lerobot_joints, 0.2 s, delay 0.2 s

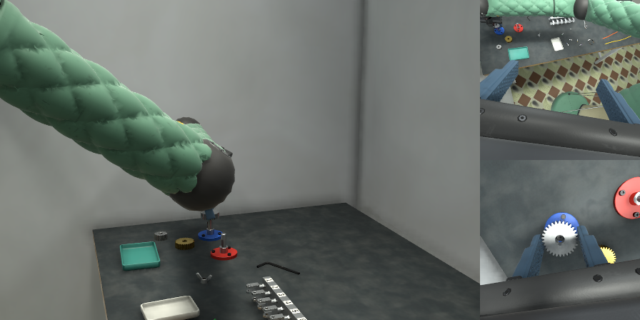R joints 46 31 -52 75 -144 91 -84, 904 -307 70, 12 -24 -96, -90 -44 0, 47. L joints 151 45 -126 144 -51 25 -3, 451 10 638, 11 -67 -73, -98 -20 4, 110. Torso joints 919. Camera -384 -874 530, 91 34 -23, 35 -94 -1
{"right_j1.pos": 45.7, "right_j2.pos": 30.8, "right_j3.pos": -51.8, "right_j4.pos": 75.3, "right_j5.pos": -143.8, "right_j6.pos": 91.2, "right_j7.pos": -84.5, "right_grip.pos": 43, "left_j1.pos": 151.0, "left_j2.pos": 45.0, "left_j3.pos": -126.4, "left_j4.pos": 143.6, "left_j5.pos": -50.7, "left_j6.pos": 25.0, "left_j7.pos": -2.8, "left_grip.pos": 100, "t1.pos": 918.9}

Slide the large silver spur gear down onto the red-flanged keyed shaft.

{"right_j1.pos": 46.3, "right_j2.pos": 34.7, "right_j3.pos": -52.9, "right_j4.pos": 80.6, "right_j5.pos": -140.5, "right_j6.pos": 90.0, "right_j7.pos": -95.3, "right_grip.pos": 30, "left_j1.pos": 151.0, "left_j2.pos": 45.0, "left_j3.pos": -126.4, "left_j4.pos": 143.6, "left_j5.pos": -50.7, "left_j6.pos": 25.1, "left_j7.pos": -2.8, "left_grip.pos": 100, "t1.pos": 918.5}
